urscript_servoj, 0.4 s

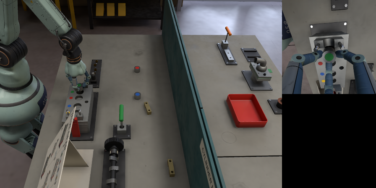R joints 20 -1 135 4 39 12, 286 -106 125, 0 0 -100, 82 -58 0, 28, tips 0 -25 146, 22 13 146, -13 7 145. Torso joints 285. Base. Camera 499 -1082 977, 6 73 -68, 100 -6 3
servoj([0.3490, -0.0110, 2.3476, 0.0652, 0.6891, 0.2165])
rq_move(205)
set_thumb([0.000, -0.025, 0.146])
set_index([0.022, 0.013, 0.146])
set_middle([-0.013, 0.007, 0.145])
set_torso([0.285])
set_base([0.000, 0.000, 0.0000])

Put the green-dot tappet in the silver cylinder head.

servoj([0.3460, -0.0053, 2.3480, 0.0645, 0.6815, 0.2195])
rq_move(232)
set_thumb([0.000, -0.013, 0.141])
set_index([0.007, 0.003, 0.138])
set_middle([-0.001, 0.000, 0.138])
set_base([0.000, 0.000, -0.0001])
